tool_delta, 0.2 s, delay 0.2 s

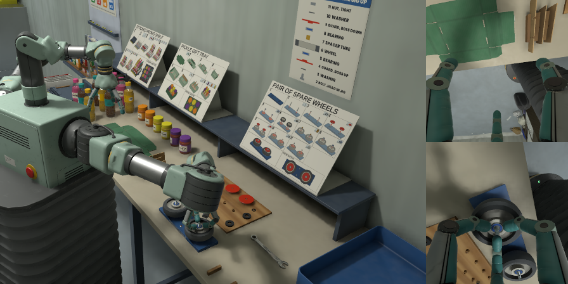R -11 878 1079, 0 100 0, -96 0 28, 24, tips 0 -20 132, 17 10 133, -17 10 133. L -421 674 1599, 0 100 0, 84 0 -54, 142, tips 0 82 147, 71 -41 147, -71 -41 147. Base. Camera 923, 2 46 89, 100 -4 0

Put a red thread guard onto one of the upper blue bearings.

R500500479500500500501t500500500i500500500m500500500 L500500500 B500500500
